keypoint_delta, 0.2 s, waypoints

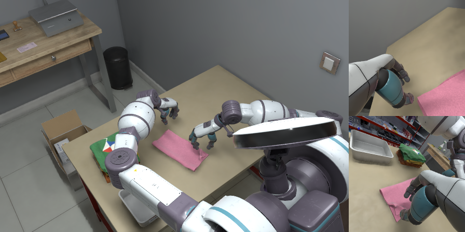R 75 1218 1018, -3 100 1, -99 -3 12, 35, tips 22 30 153, 30 86 154, 6 86 155. L -90 1217 1213, -3 100 4, -66 2 -75, 35, tips 21 -30 153, 30 -86 155, 6 -86 155. Base. Camera 1307, -4 70 71, 100 5 0

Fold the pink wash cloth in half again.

R502496504499501498499501503t500500500i500500500m500500500 L499495496499501495501501505t500503500i500497500m500497500
